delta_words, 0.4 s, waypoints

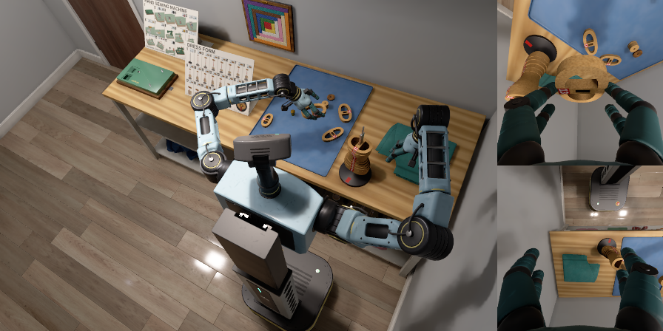R 342 1013 568, 0 100 0, -86 0 50, 112, tips 19 -66 131, 19 66 131, -19 66 131, -19 -66 131. L 87 1204 968, 58 81 9, -14 0 99, 62, tips 20 41 131, 19 -37 131, -19 -47 131, -19 47 131. Base. Camera 1504, -14 85 51, 99 16 0

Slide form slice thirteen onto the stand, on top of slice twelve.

R right 0 tipaway 0i500500500m500500500 L right 73 up 100 near 75 cw 30 close 14t499491499i500516498m500500500r500500500 B500500500
